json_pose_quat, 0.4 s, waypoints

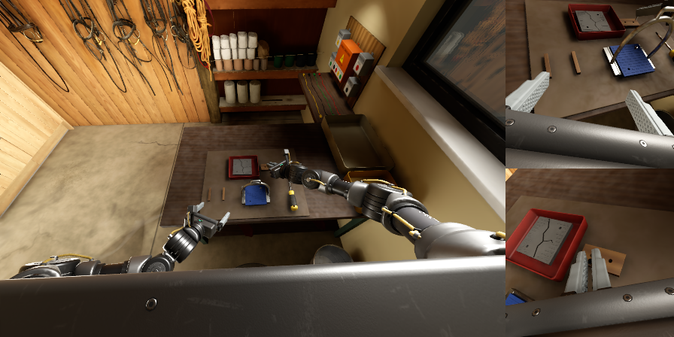R 652 -116 73, 67 45 -59, 52 -85 -5, 8. L 399 145 119, 75 -33 -57, -40 -91 0, 110. Base. Head -2 55. Camera 122 -2 818, 57 -2 -82, -4 -100 0
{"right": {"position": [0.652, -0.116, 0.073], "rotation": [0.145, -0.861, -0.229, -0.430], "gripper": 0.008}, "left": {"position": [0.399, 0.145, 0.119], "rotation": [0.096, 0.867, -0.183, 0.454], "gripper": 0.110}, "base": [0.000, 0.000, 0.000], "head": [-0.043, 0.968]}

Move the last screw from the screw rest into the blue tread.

{"right": {"position": [0.577, -0.157, 0.112], "rotation": [0.206, -0.869, -0.222, -0.390], "gripper": 0.000}, "base": [0.000, 0.000, 0.001]}
